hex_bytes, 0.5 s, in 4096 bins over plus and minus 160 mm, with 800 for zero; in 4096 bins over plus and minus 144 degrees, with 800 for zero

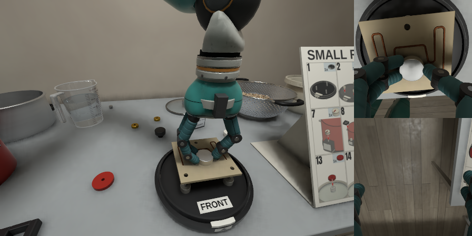R 499 -27 -41, 0 100 0, -16 0 99, 126, tips 0 -75 146, 12 74 147, -12 74 147. L 56 192 204, 0 100 0, 100 0 3, 25, tips 0 21 145, 12 -20 145, -12 -21 146. Base. Head 36 29. Camera 273, 0 48 88, 100 0 0

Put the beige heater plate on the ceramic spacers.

8008008008008008000008008008008008008008008008008187F88EA7F88047FDEC5800800800800800800800800800800800800800800
